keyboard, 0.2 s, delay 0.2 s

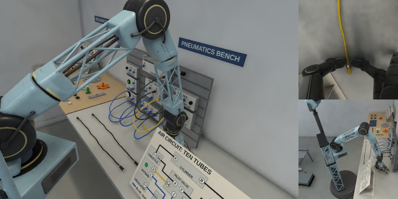R 155 761 725, 3 100 0, 96 -3 29, 15, tips 0 -20 157, 30 125 157, 0 18 160, -30 125 157. Base. Camera 769, 3 49 87, 100 -5 0

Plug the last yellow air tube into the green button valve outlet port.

-
